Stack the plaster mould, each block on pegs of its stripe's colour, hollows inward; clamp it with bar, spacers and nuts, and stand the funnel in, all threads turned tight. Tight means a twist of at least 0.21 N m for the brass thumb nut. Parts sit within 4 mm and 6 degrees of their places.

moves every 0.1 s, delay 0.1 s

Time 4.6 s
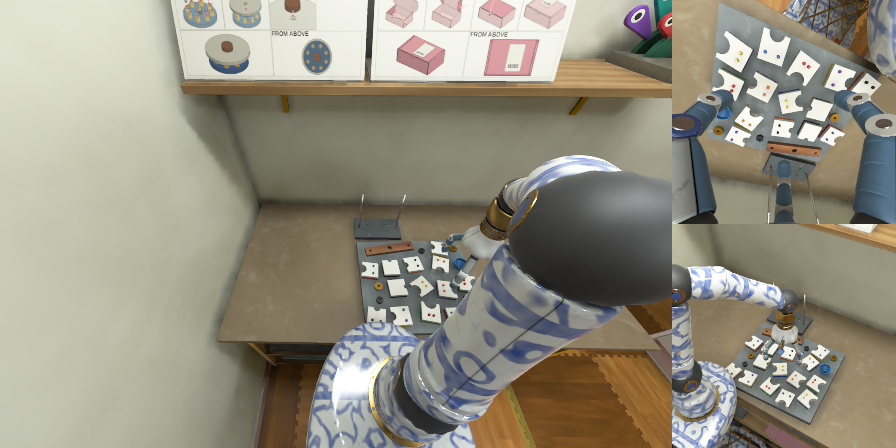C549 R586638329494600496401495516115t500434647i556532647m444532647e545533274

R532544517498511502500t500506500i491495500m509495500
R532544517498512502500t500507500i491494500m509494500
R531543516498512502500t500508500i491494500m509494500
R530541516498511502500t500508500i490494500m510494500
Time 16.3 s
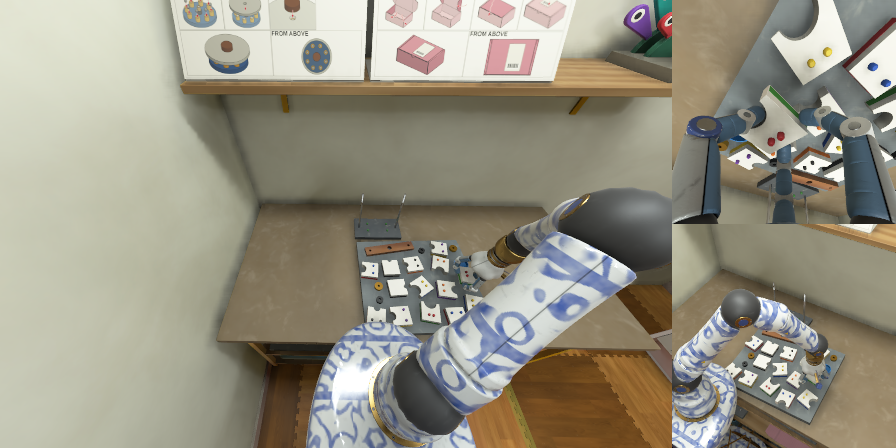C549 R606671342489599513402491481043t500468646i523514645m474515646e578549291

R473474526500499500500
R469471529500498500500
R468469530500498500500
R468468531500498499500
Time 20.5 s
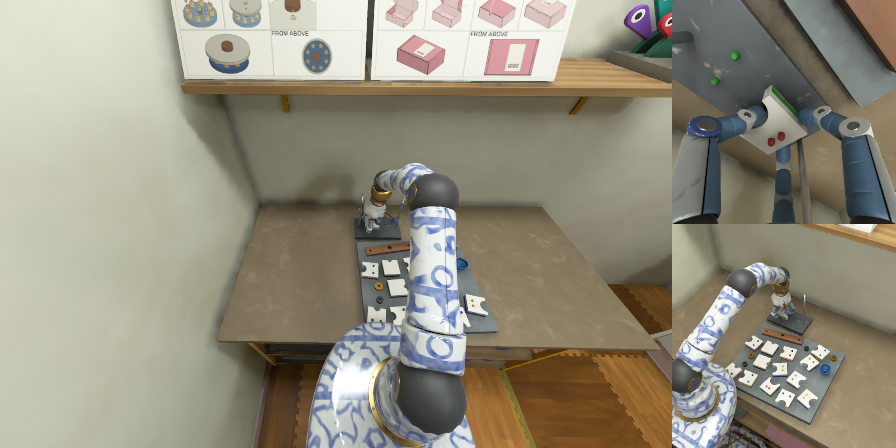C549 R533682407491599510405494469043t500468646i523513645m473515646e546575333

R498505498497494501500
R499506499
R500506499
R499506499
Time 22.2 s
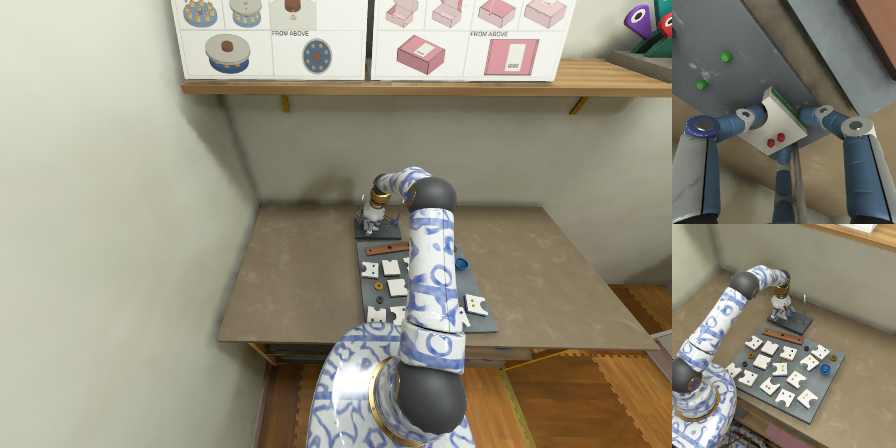C549 R532686407489599507407493464050t500465646i526515645m470517647e547579335

Rt500497500
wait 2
Rt500498501
hold
R500499500
R500491500
R500480500
R502468500t500502500i503502501e497483492
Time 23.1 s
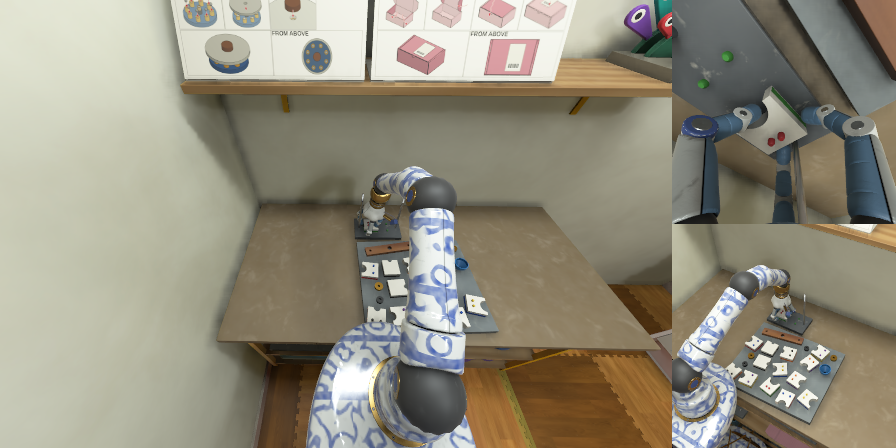C549 R532684407489599507407493464051t500464647i526515645m470517647e547578334

R504458500t500502500
R505450500i503502501m500501500
R506446499i502502501
R506444500
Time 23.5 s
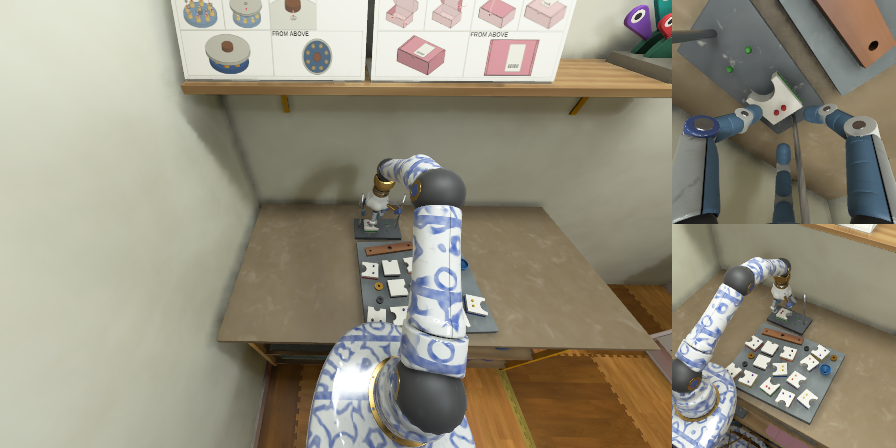C549 R534665407489599507407493464052t500465647i529516646m470517647e547567328

R506445499i501501500
R507446498499502500500
R509448494498505500500t500497500i503501500m498501500
R512461486497513500500t500496500i503502500m497502500
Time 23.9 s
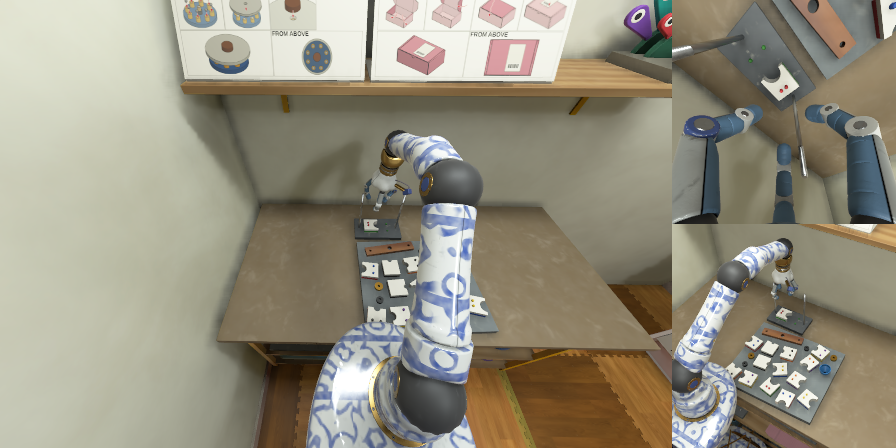C549 R536645406490599507406493465053t500465647i530518646m470517647e547561323

R514477478496521500500
R515491473496526500500i502501500
R514499472496528500500
R514505473495528500500
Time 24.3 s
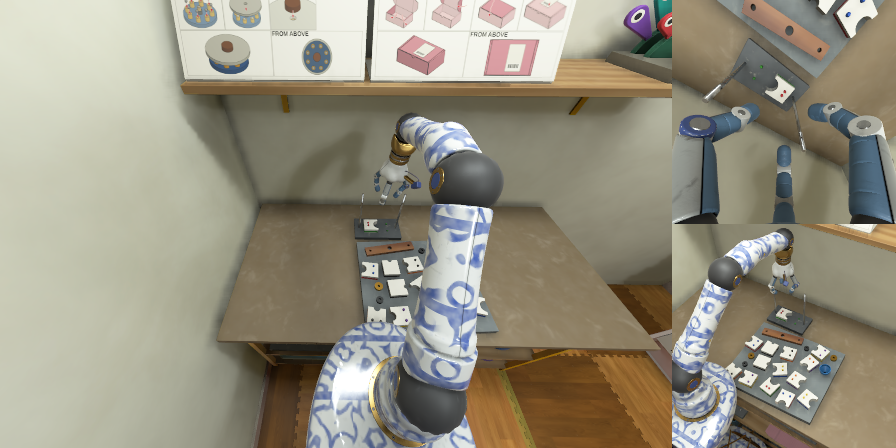C549 R543633397492600505400492498061t500461647i533519646m467519647e547551313

R514507473495528500500
R514509473496528499500
R514509473496528499500
R513510474496528499500
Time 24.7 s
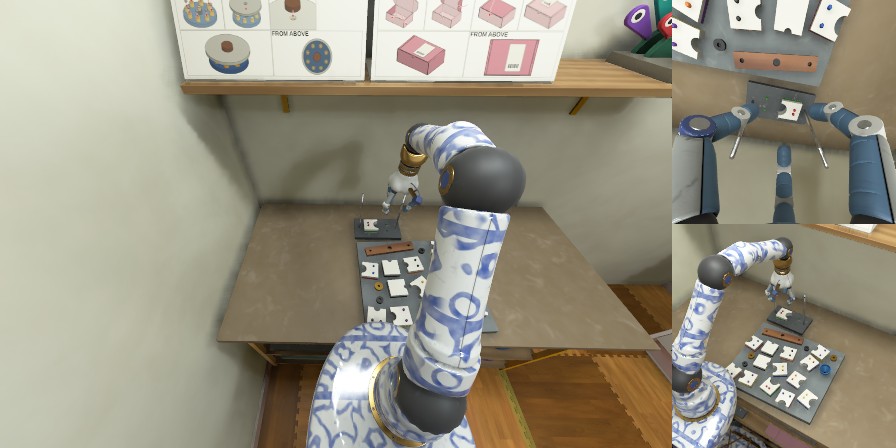C549 R548636387494600503406493534061t500461647i533519646m467519647e546547308

R513511474496528499500
R513512474496528499500
R513513475497528499500
R514514475497527498500
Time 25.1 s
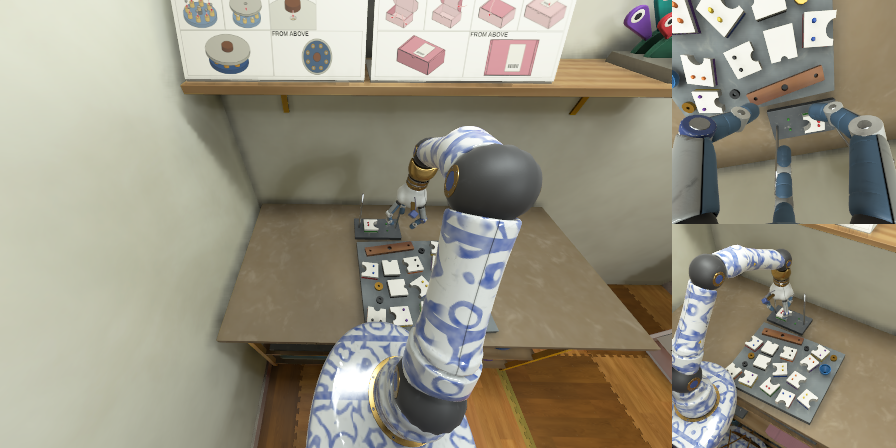C549 R555641374496600500432497573061t500461647i533519646m467519647e545543301

R514513474497528498500
R513513474497528498500
R513513474497528497500
R513513474497528497500
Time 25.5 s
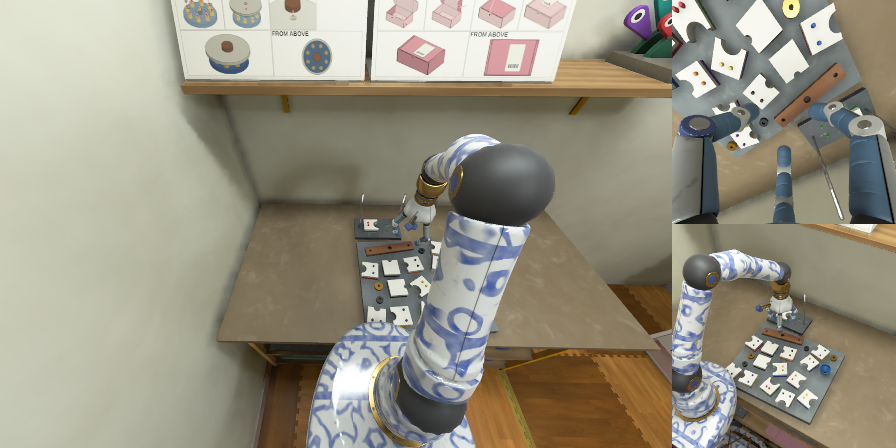C549 R560646364498600498462501593061t500461647i533519646m467519647e544541299

R513513474498528497500
R513513474498528497500
R513513474498528497500
R514513474498528497500
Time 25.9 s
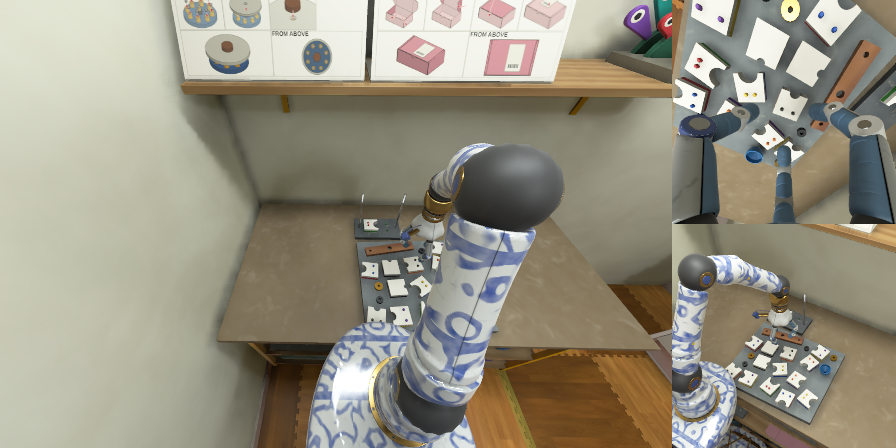C549 R566652353500600495503505600061t500461647i533519646m467519647e543540296

R514513474498528497500
R513513474499528496500
R513513474499528496500
R513513474499528496500
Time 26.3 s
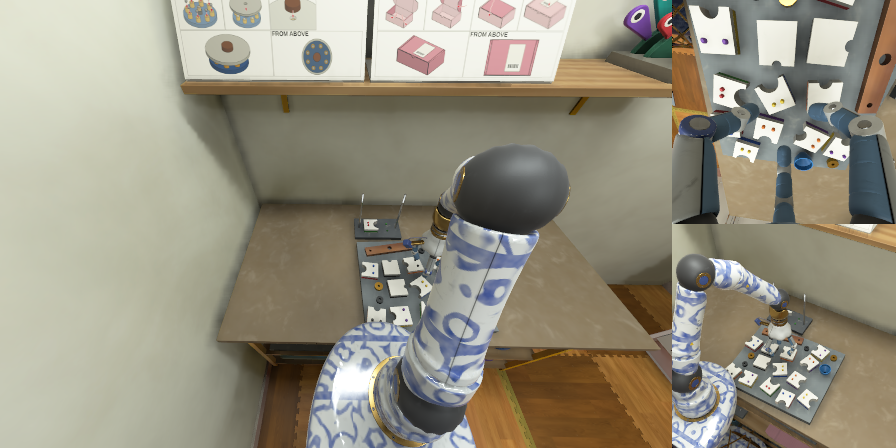C549 R571658342502600492544506590061t500461647i533519646m467519647e543539295

R513514474499528496500
R513513474499527495500
R513513474499527495500
R513513474499528495500
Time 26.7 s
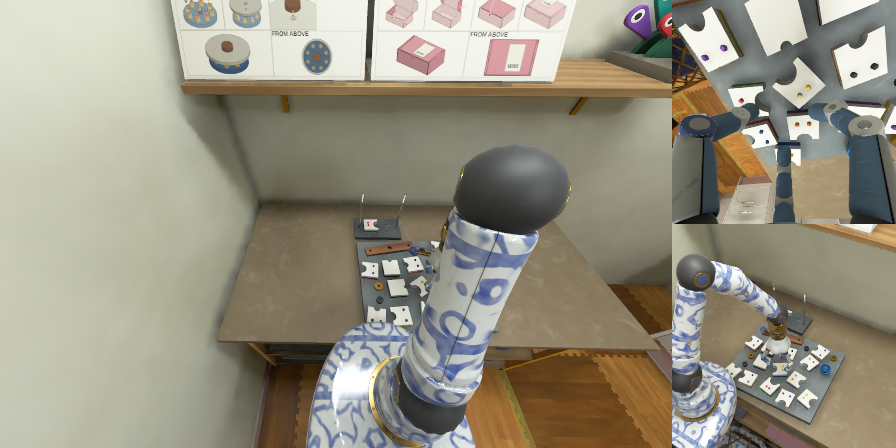C549 R577664331505599490577503564061t500461647i533519646m467519647e543539295

R514513474500528495500
R514513474500528495500
R513513475500527495500e499506511
R511511479500523495500
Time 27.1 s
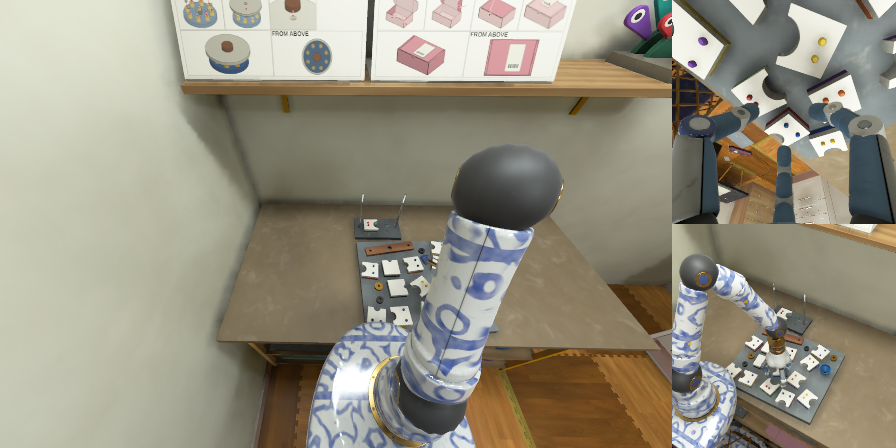C549 R583669320507599487596497528061t500461647i533519646m467519647e544540297

R508508484500518496500
R504505490500510498500
hold
hold
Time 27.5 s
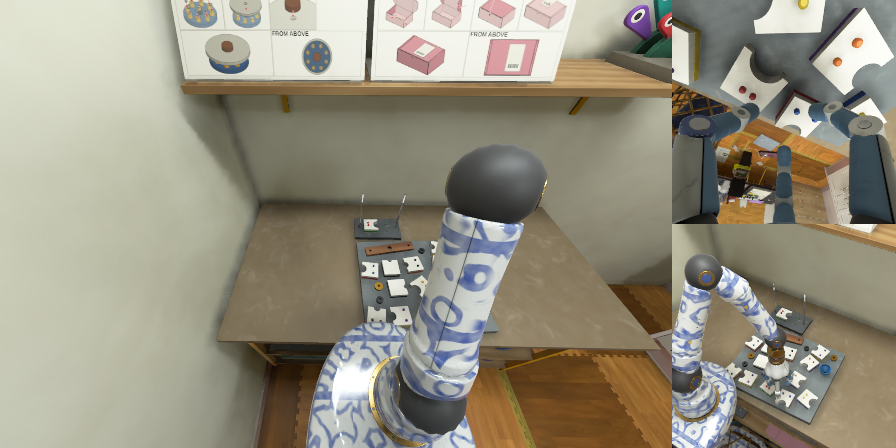C549 R587673313508599485600492501061t500461647i533519646m467519647e544542301

R500499500
hold
hold
B500503500
B500513500
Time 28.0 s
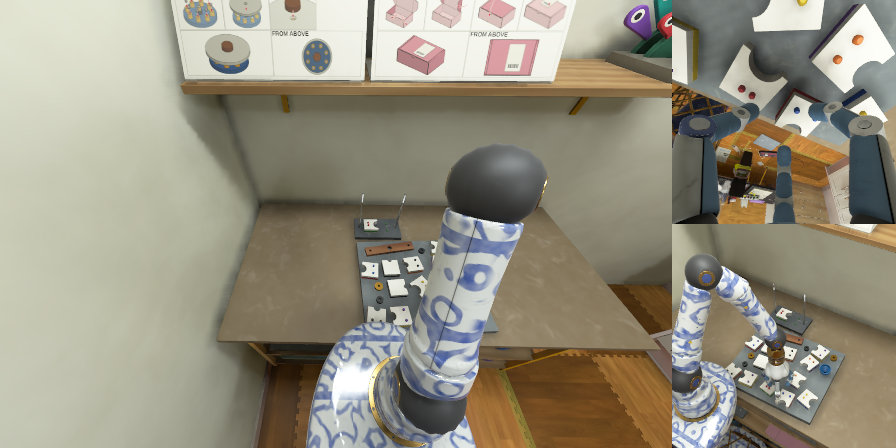C549 R587673312508599485600492501061t500461647i533519646m467519647e544542301

B499524500
R498500500500500499500 B499532500
R499500500 B499530500
B499522500
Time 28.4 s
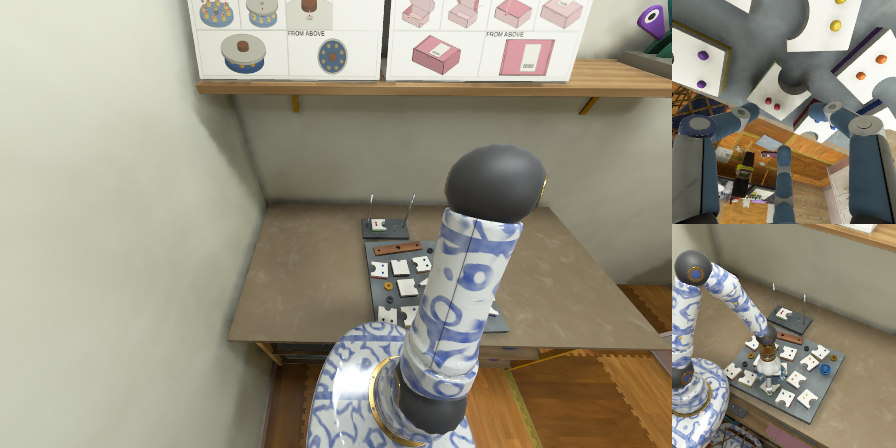C549 R587673313509598485600491501061t500461647i533519646m467519647e546542301

hold
hold
hold
hold
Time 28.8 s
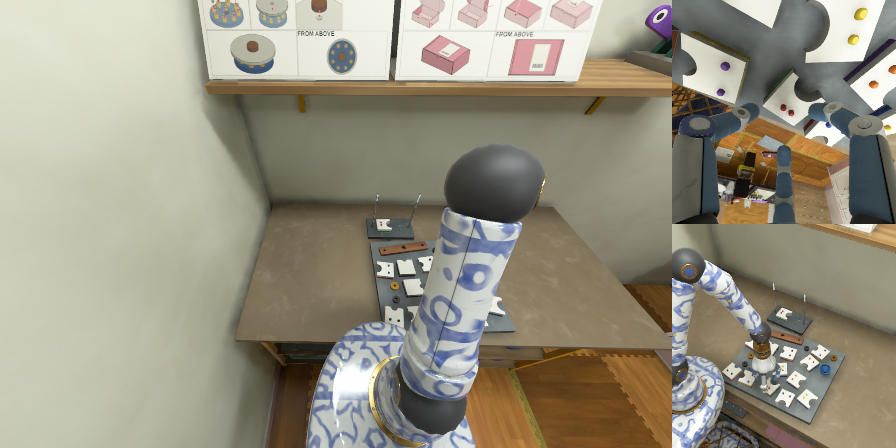C549 R587673312509598485600491501061t500461647i533519646m467519647e543542301

hold
hold
R499508501
R498516501
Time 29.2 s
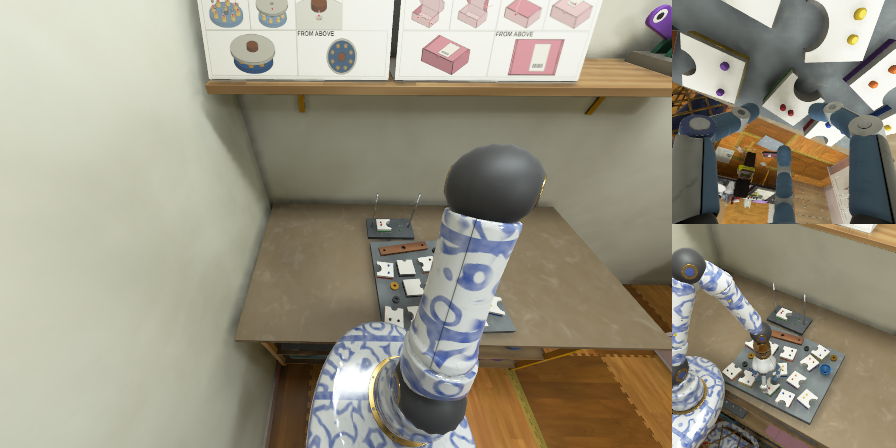C549 R587674313509598485600491501061t500461647i533519646m467519647e544543302

R498520501
R499519500500500501500
R499517500
R500514500
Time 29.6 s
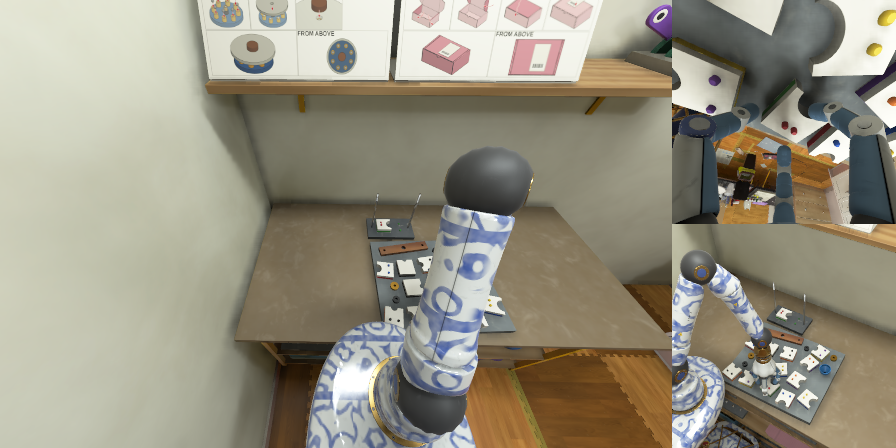C549 R586682313508598485600492501061t500461647i533519646m467519647e547547307

R500509500
R500503500
hold
Rt500505500i496497501m505497500
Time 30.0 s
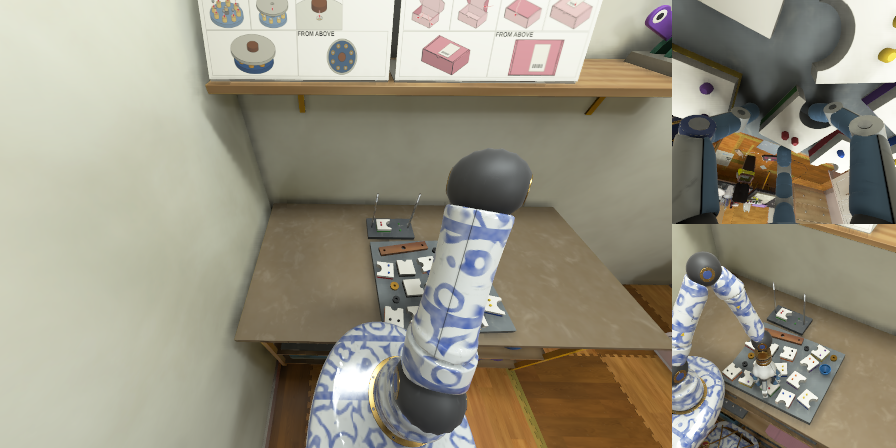C549 R586684313508599485600492501061t500462646i533519646m467519647e549549310

Rt500511500i491495501m510494500
Rt500511500i490494501
Rt500501499i495497499m504498498
Rt500501498i492495497m506497497
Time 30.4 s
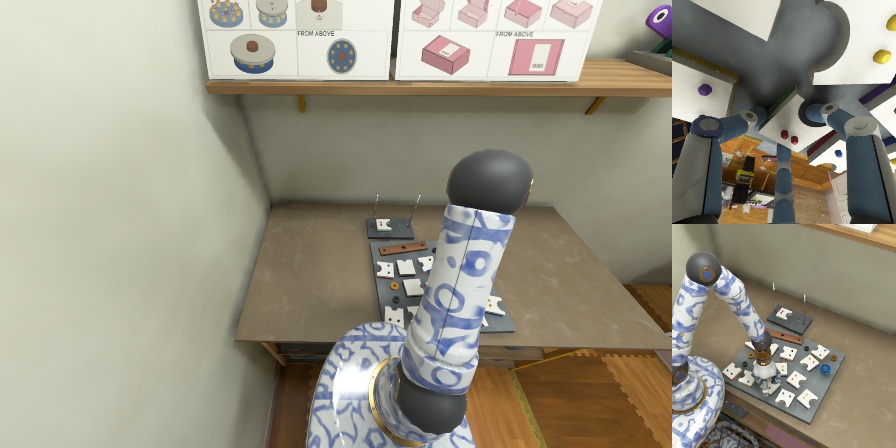C549 R586684313508599486600492501048t500471647i530518647m473515647e549548309

hold
R499498499t500505499i489494497m508496497
R499492499m508497498
R500484499i491497498
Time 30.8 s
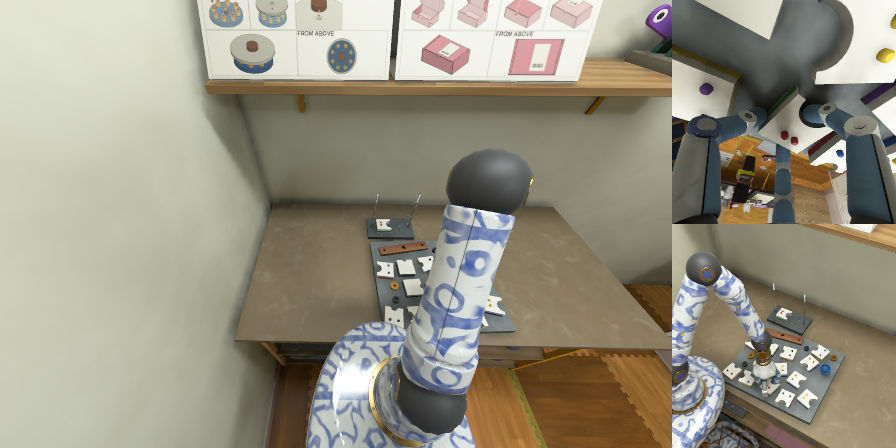C549 R586684313508599485600492501044t500471645i528515646m474514646e549548309

R500478499m509497498
R500477500
R500482500
R500489500
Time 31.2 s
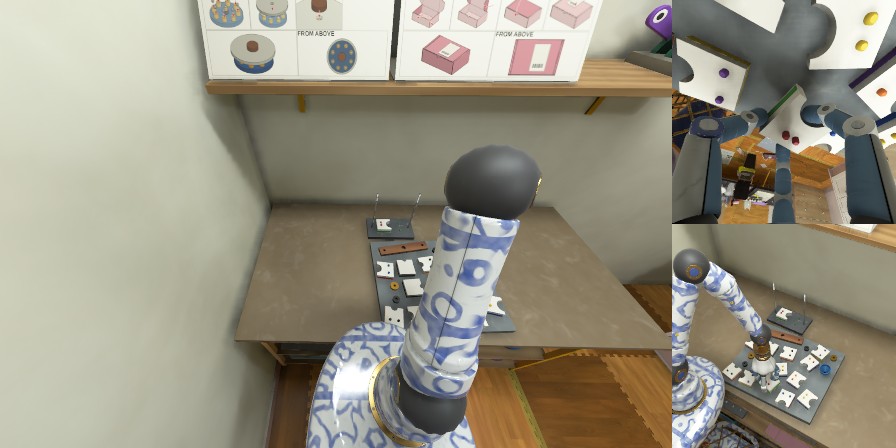C549 R586675313508599485600492501043t500472645i528515646m474513646e545544303

Ri491499498
hold
hold
R498494509500495500500
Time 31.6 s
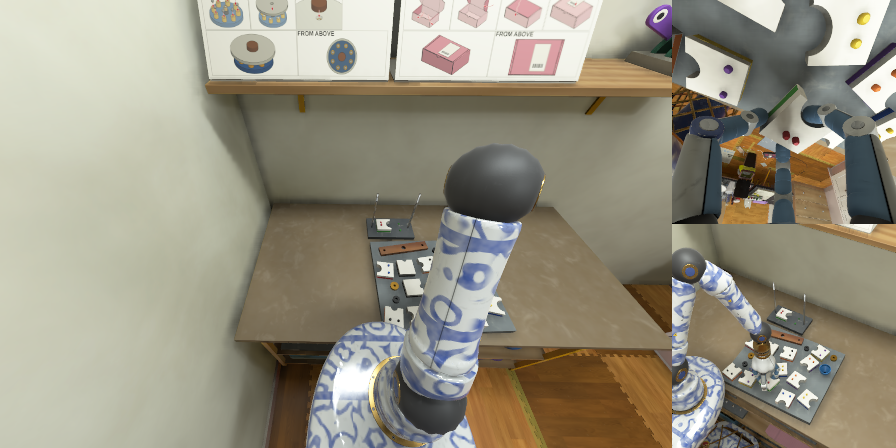C549 R586674313508599485600492501043t500472645i528515646m474513646e544542301

R496488519501490501500
R492481531501483502500m509497497
R490476539501478503500
R489473545502475503500
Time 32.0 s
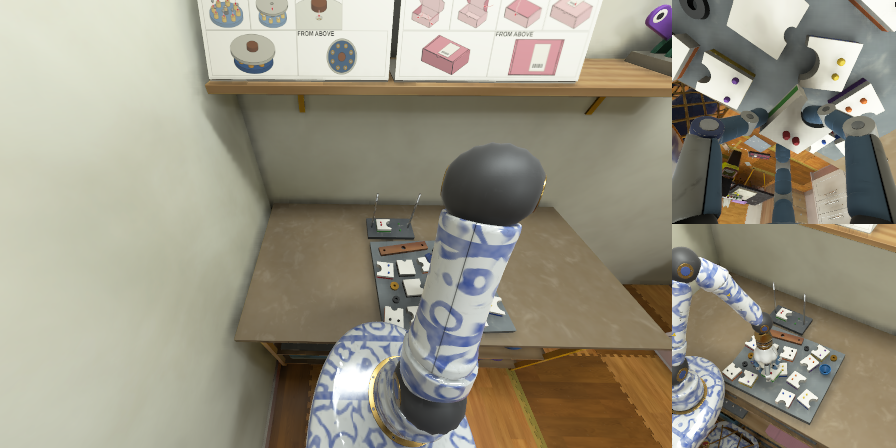C549 R584668322509599487598494520043t500472645i528516646m474513646e541541299

R489472547502474503500
R488472548502474503500
R488472548502474502500i491499498
R488472547502473502500
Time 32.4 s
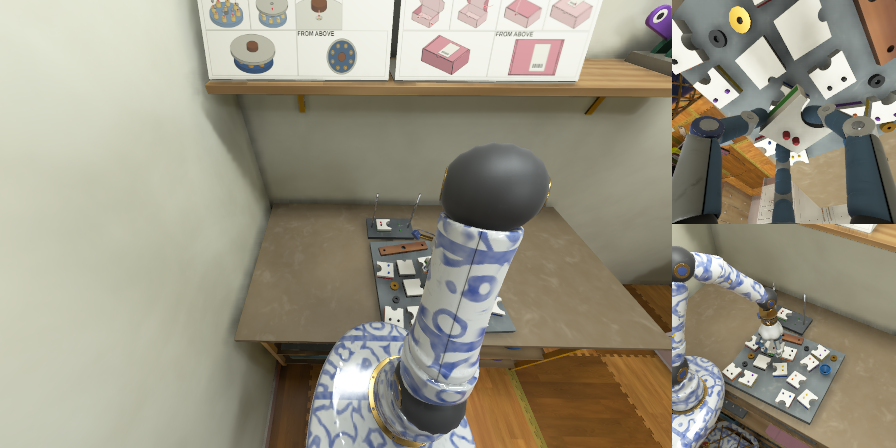C549 R578654345508599494581497559043t500472645i528516646m474513646e539540296

R489472547502473502500
R489472547502474501500
R489472547502474500500
R488474548502474500500m510497497
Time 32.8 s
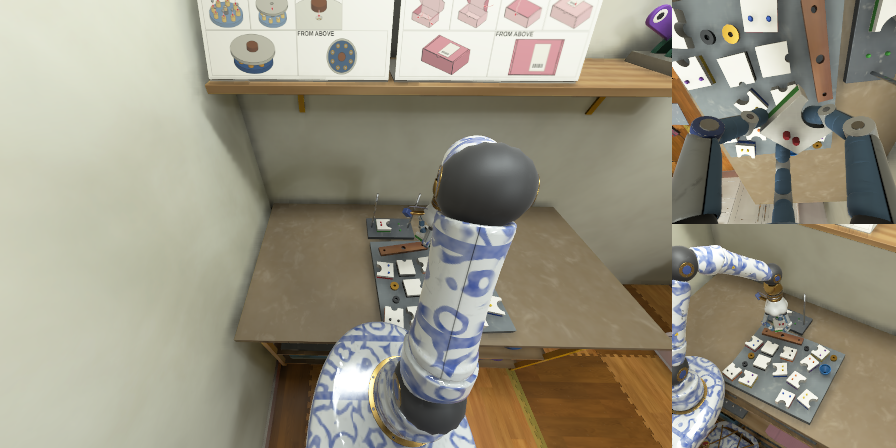C549 R573644363508600498556497583043t500472645i528516646m474513646e539541299

R488477549502474500500
R488482552502473500500t500501500
R487486553503472499500
R487492553503473499500
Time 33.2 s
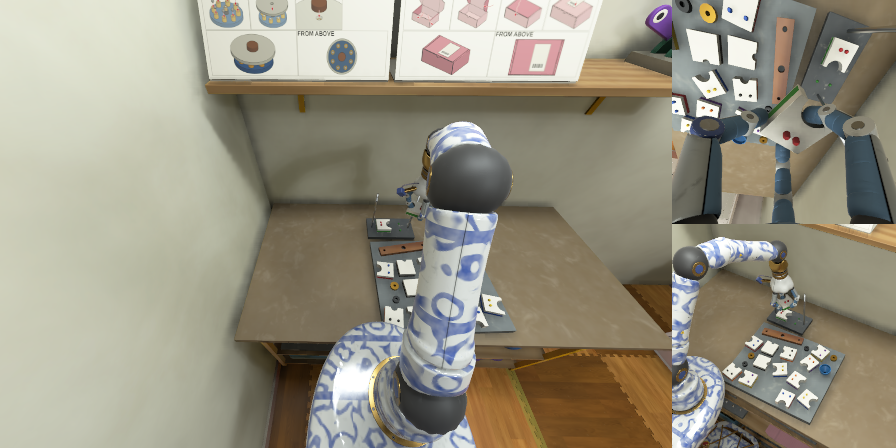C549 R568635385508600503520495598043t500472645i528516646m474513646e540546307

R488499552503475499500
R491516545502478498500
R496532533502484498500
R501543518502492499500m510498497
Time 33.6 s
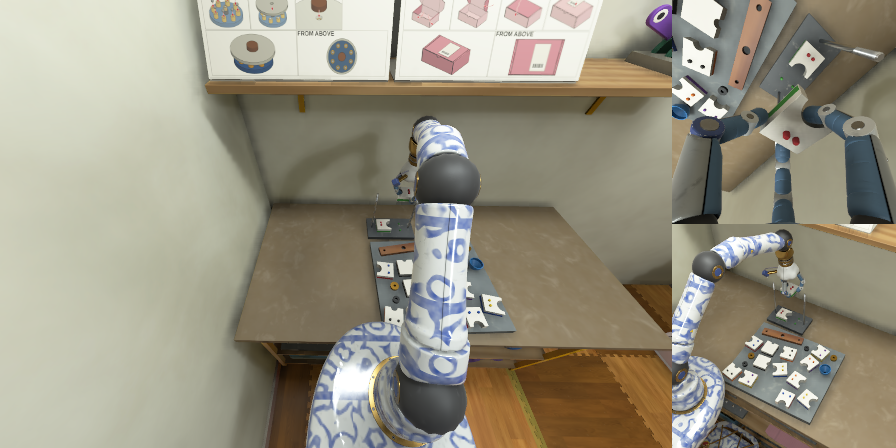C549 R563638405508599508485493599043t500472646i528516646m474513646e542557320

R505548506
R506550500501500500500
R506551499
R506550500
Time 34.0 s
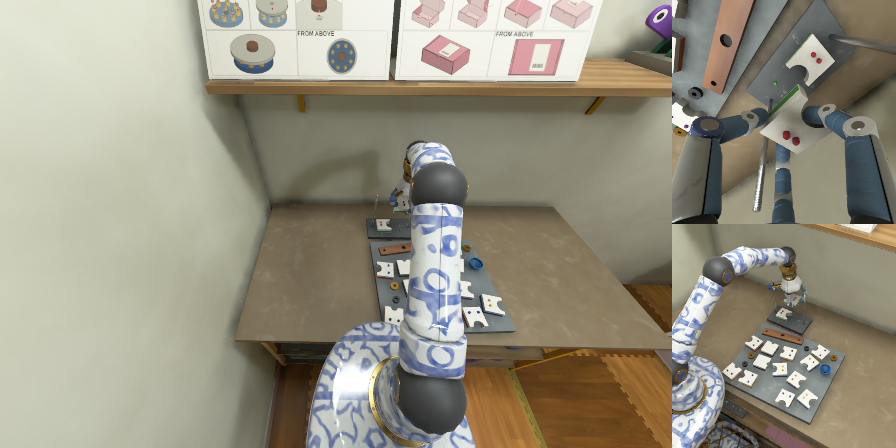C549 R565658408508599510480492598043t500472646i528516646m474513646e544566327

R506546500
R505536499
R503524499
R501511499
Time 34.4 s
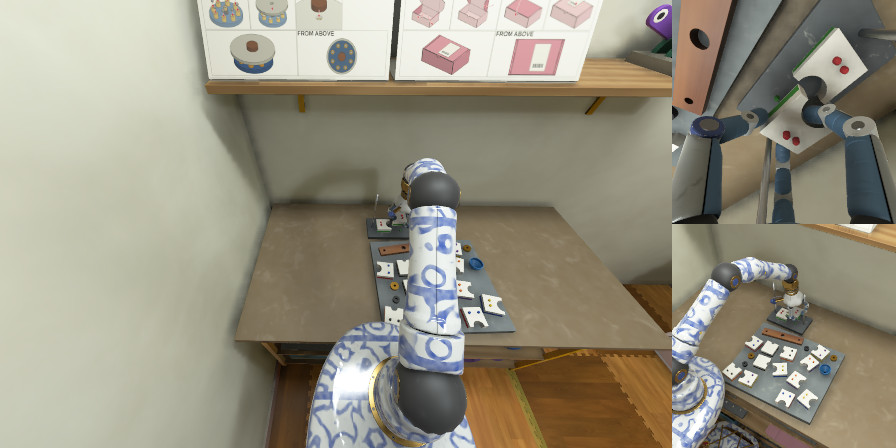C549 R567677408508599510480492598043t500472646i528516646m474513646e546575332

hold
R500500500
hold
hold
R502500501500499499500
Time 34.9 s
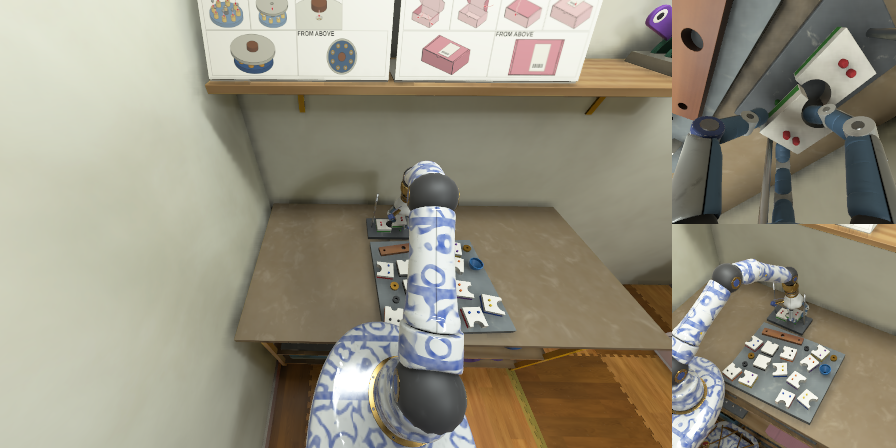C549 R567678408508599510481492598043t500472646i528516646m474513646e546575333

R503503501500498497500
R502507500
R500509500m510499497
R500510499500500501500
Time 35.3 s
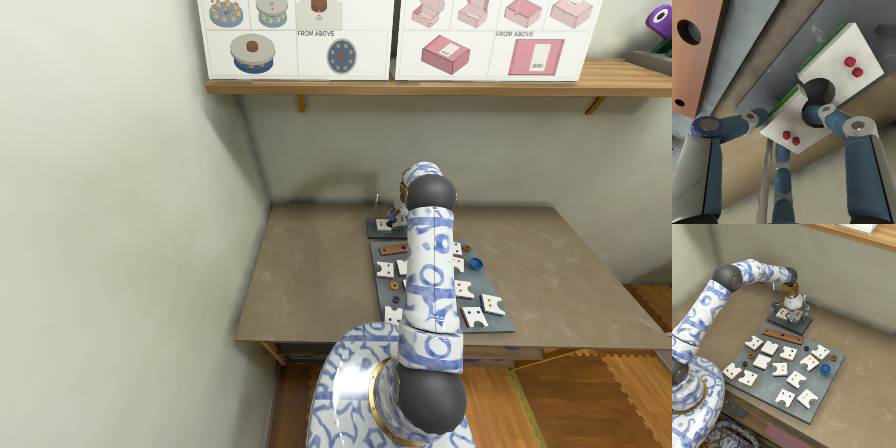C549 R568679408510599510479492597043t500472646i528516646m474513646e545576333

R498510499500500502500
R498508499
R499506500
R500505500m509498497
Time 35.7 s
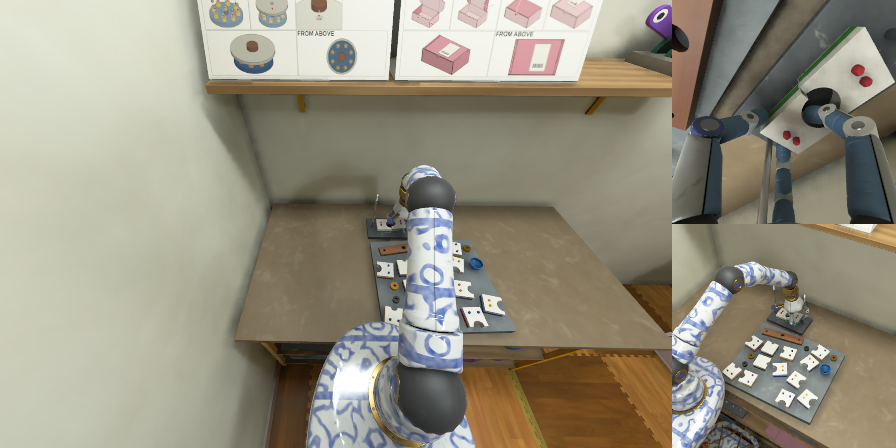C549 R568684408508599510479492597043t500472646i528516646m475514646e546578334

R500506499
hold
Rm509499498
R500500500
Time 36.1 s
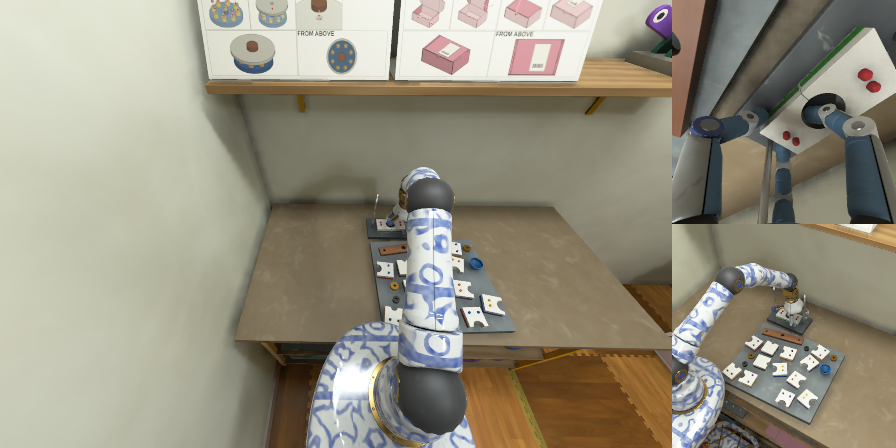C549 R568686408508599510479492597043t500472646i528516646m474513646e546579335

hold
Ri494499499m508499498
Rt500501500i498500500m503500499
Rt500499500i501500500m499500500
Rt500498500i501501500m499501500
Rt500497500i501501500m498501500
Rt500497500i502502500m498502500
hold
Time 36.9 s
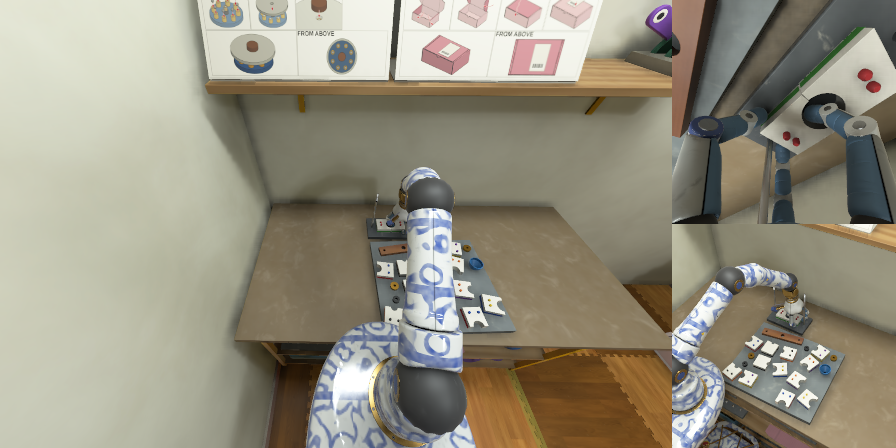C549 R568686408508599510479492597048t500470646i529517646m472514646e546579335

hold
Rt500498500m499501500
Rt500497501i499499500m499501500
Rm499502500
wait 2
R500491500t500498500
R500480500
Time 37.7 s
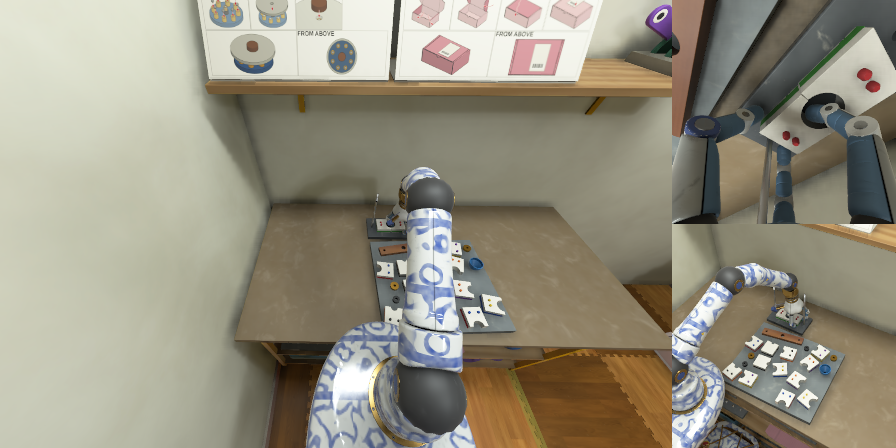C549 R568686408508599510479492597053t500467646i530517646m470518646e546579335

R498467499t500499500
R497458500
R495450500i501500500
R494445500
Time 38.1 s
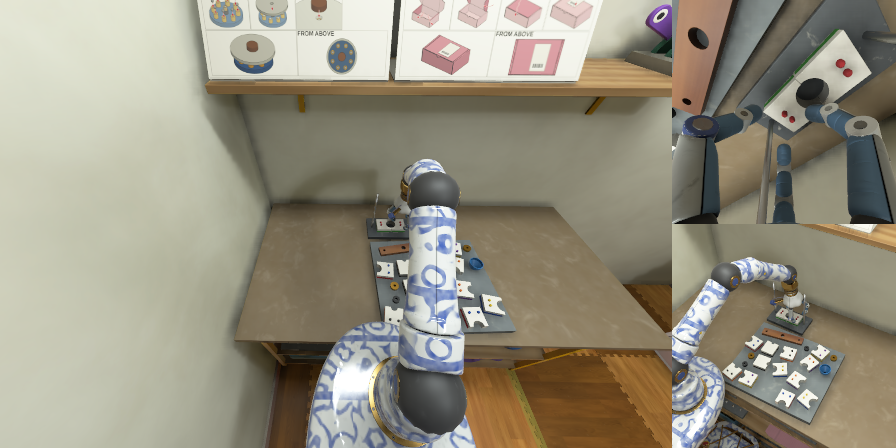C549 R567673408508599510479492597054t500465646i530517646m470518646e545573331

R494444500
R494444499
R493445497499499500500
R491449492499497500500t500497500i503502500m497502500
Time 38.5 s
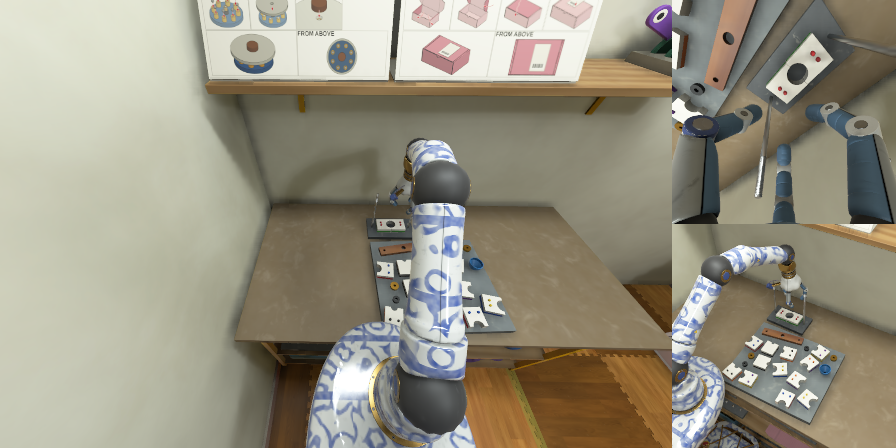C549 R564650408508599510479492597054t500465646i531517646m470518646e543563325

R487463477498493500500t500491500i507505500m492504500
R483481461497489500500t500487500i511507500m489506500e489468468
R482501453496485500500t500490500
R483517453496484500500
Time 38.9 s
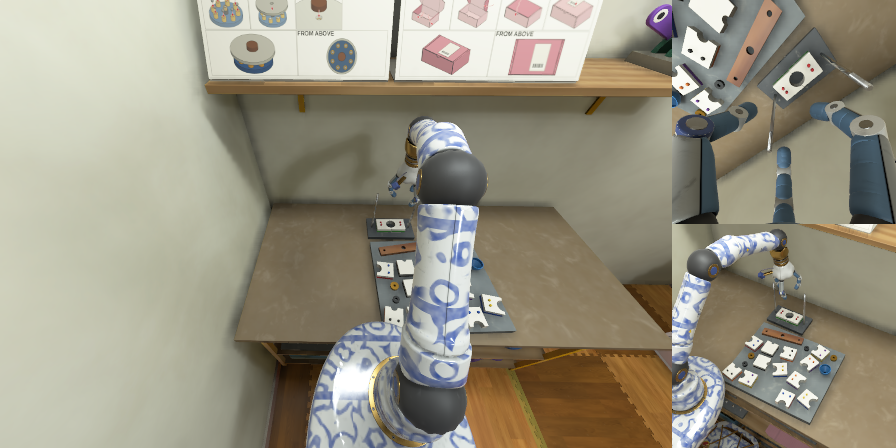C549 R559634398508599509469494595069t500457646i536521647m463521647e540552315

R485529456496484500500i502501500
R486535458495484500500
R487539461495484500500
R487541464496484500500
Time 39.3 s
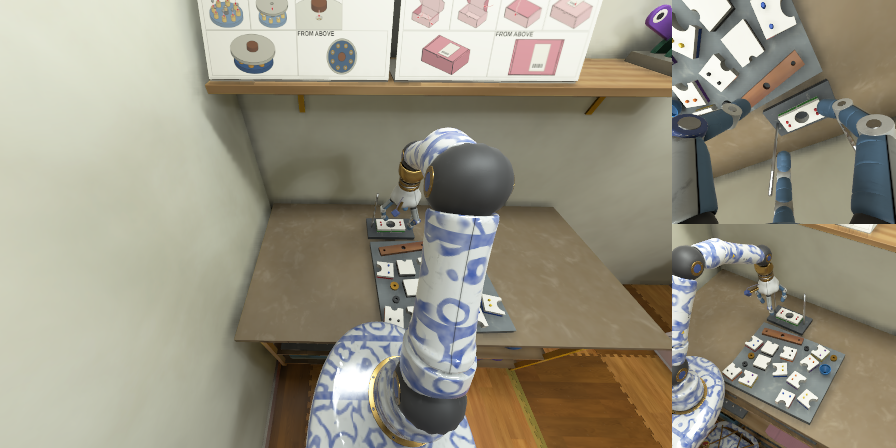C549 R552647377506600505445499584080t500452646i542524647m459524646e539543304

R488541465497485500500
R487541465497485501500
R488538467497486501500
R490535470497487501500
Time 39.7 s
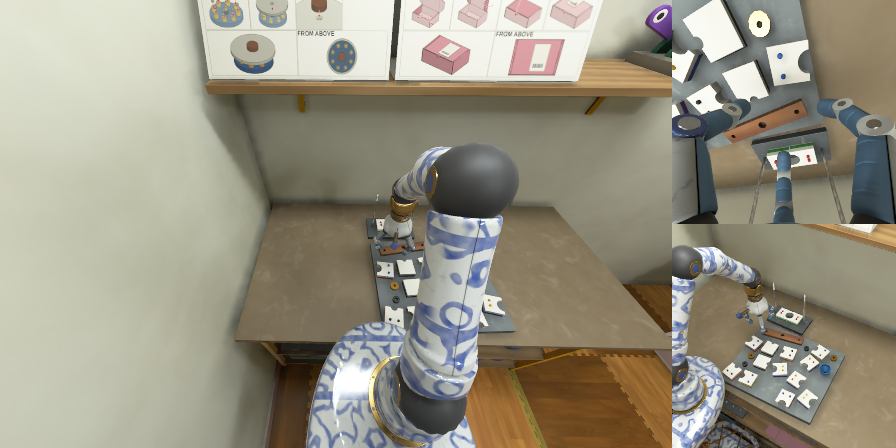C549 R547662364505600503430502571080t500452646i542524647m458524646e539543303

R492527476497490500500
R494518484498493500500
R497509492
hold
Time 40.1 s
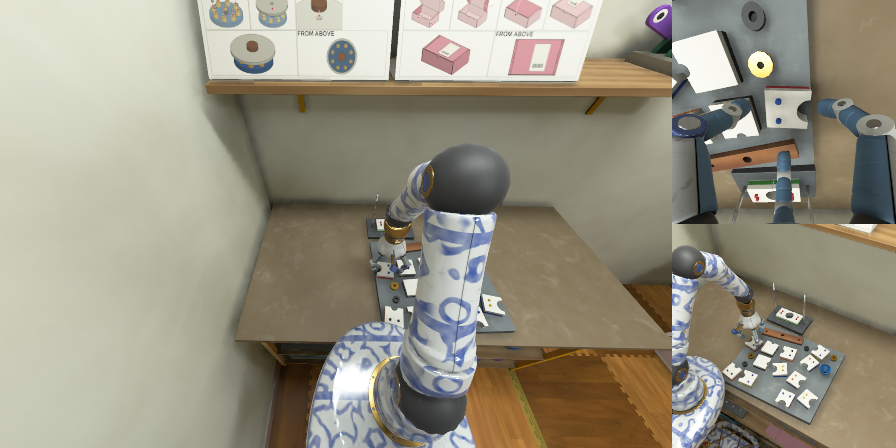C549 R544674353505600500419504559080t500452646i542524647m458524646e538545306

hold
hold
R499506500
R498513501500501500500
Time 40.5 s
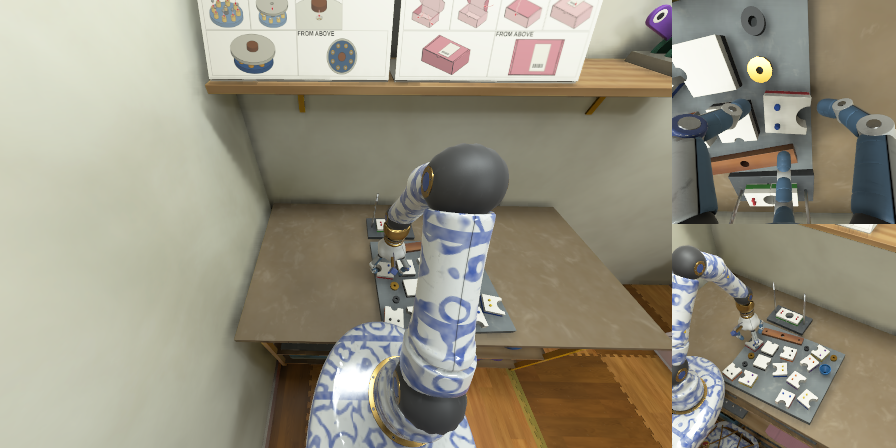C549 R543675353504600500419504559080t500452646i542524647m458524646e539545306

R498517501
R500516501
R500515500
R500513500
